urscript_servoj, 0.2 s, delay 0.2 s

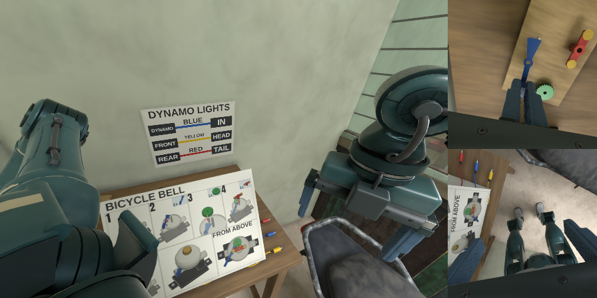R joints 106 15 -82 104 -72 98 -88, 352 6 336, 0 0 -100, 0 -100 0, 110. L joints 120 68 109 78 64 49 -81, -8 702 56, -1 0 -100, 79 -61 0, 7. Torso joints 486. Base. Camera 101 55 588, 68 53 -51, 62 -79 0
servoj([1.8532, 0.2644, -1.4317, 1.8225, -1.2509, 1.7036, -1.5429]) # right
rq_move(0) # right
servoj([2.0918, 1.1803, 1.8965, 1.3658, 1.1085, 0.8473, -1.4221]) # left
rq_move(239) # left
set_torso([0.486])
set_base([0.000, 0.000, 0.0000])

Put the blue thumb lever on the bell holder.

servoj([1.8531, 0.2641, -1.4317, 1.8217, -1.2509, 1.7035, -1.5434]) # right
servoj([2.2415, 1.0796, 1.6299, 1.6537, 1.2449, 0.9083, -1.9782]) # left
rq_move(255) # left
set_base([0.000, 0.000, 0.0004])
